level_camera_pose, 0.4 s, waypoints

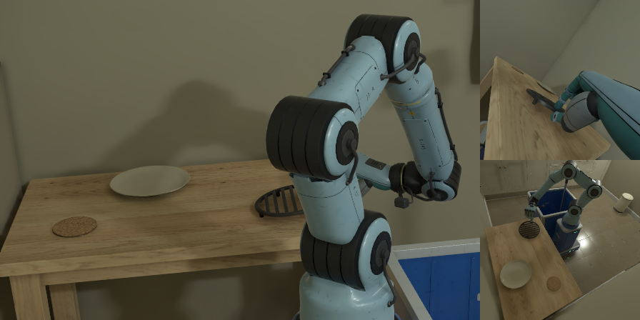R 149 720 1641, -65 69 33, -62 -73 31, 1, tips 20 41 147, 21 64 147, 8 54 75, -12 51 67, -26 50 60. Camera 761, -2 35 93, 100 6 0
R537680660435569533438427531001t500500500i500500500m500500500r500500500l500500500

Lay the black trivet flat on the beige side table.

R539683660437571532437429532000i500499500m500499501l501500500
